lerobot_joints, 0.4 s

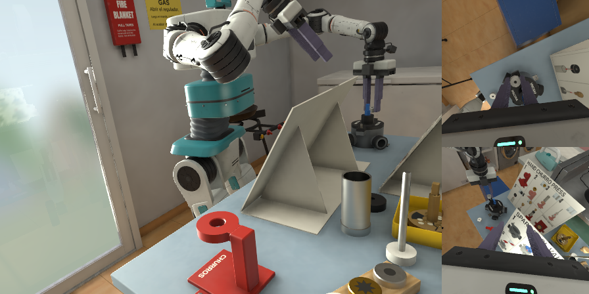R joints 76 43 -44 137 -104 100 51, 415 -106 333, 54 33 -78, 53 -85 0, 64. L joints 97 31 -108 79 -81 77 105, 542 192 117, 0 0 -100, 86 -51 0, 27. Torso joints 386. Base. Camera 564 -1017 386, -46 84 -31, 89 44 -12
{"right_j1.pos": 76.4, "right_j2.pos": 42.8, "right_j3.pos": -43.9, "right_j4.pos": 136.6, "right_j5.pos": -103.9, "right_j6.pos": 100.4, "right_j7.pos": 50.6, "right_grip.pos": 50, "left_j1.pos": 97.3, "left_j2.pos": 31.4, "left_j3.pos": -108.2, "left_j4.pos": 79.0, "left_j5.pos": -81.0, "left_j6.pos": 77.4, "left_j7.pos": 104.9, "left_grip.pos": 21, "t1.pos": 386.4, "forward.pos": 0.0, "left.pos": 0.0, "turn_left.pos": 0.0}

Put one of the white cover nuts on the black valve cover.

{"right_j1.pos": 76.3, "right_j2.pos": 42.9, "right_j3.pos": -43.8, "right_j4.pos": 136.5, "right_j5.pos": -103.8, "right_j6.pos": 100.3, "right_j7.pos": 50.5, "right_grip.pos": 50, "left_j1.pos": 96.5, "left_j2.pos": 31.2, "left_j3.pos": -108.2, "left_j4.pos": 78.1, "left_j5.pos": -81.2, "left_j6.pos": 76.5, "left_j7.pos": 105.9, "left_grip.pos": 17, "t1.pos": 386.4, "forward.pos": 0.0, "left.pos": 0.0, "turn_left.pos": 0.0}
